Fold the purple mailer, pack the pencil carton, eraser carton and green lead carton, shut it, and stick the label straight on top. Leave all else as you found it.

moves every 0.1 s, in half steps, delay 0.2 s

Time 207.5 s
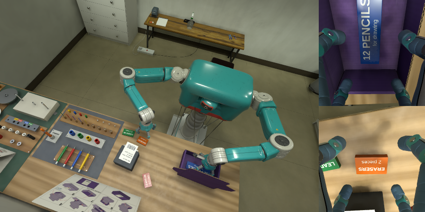C558 R498744354500600500531500405085t500451623i549500624m500549623r450500623e467689419 L589736300500600499459500591086t500550623i550500623m500450623r451500623e661673310

L584470528
L585472528
L585470528
L585470528
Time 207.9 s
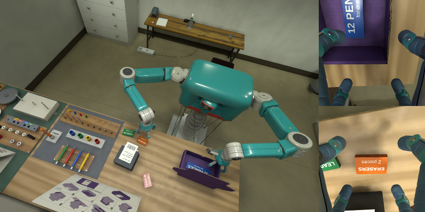C558 R498744354500600500531500405085t500451623i549500624m500549623r450500623e467689419 L606729305500600500459500591086t500550623i550500623m500450623r451500623e679667311

L585470528e584478528
L585470528
L585470528
L585470528
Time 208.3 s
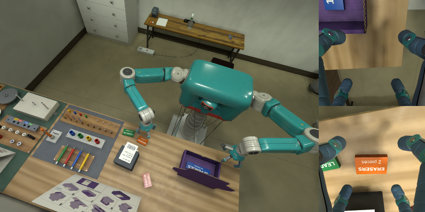C558 R498744354500600500531500405085t500451623i549500624m500549623r450500623e467690419 L625723310499600500459500591086t500550623i550500623m500450623r451500623e698663316

L585470528
L582472527
L553482517
L521492507
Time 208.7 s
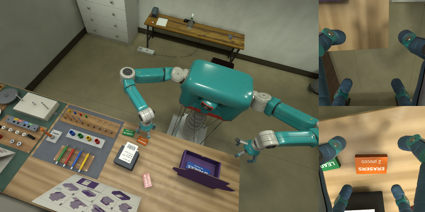C558 R498744354500600500531500405085t500451623i549500624m500549623r450500623e467690419 L643717316499600500459500591086t500550623i550500623m500450623r451500623e716662326

hold
hold
hold
hold
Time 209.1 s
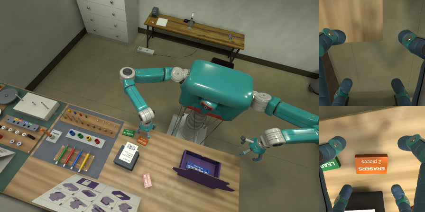C558 R498744354500600500531500405085t500451623i549500624m500549623r450500623e467690419 L646717316500600500459500591086t500550623i550500623m500450623r451500623e718662328

R497514490
R494532481500502500500
R493540478
R492540480
R492538480
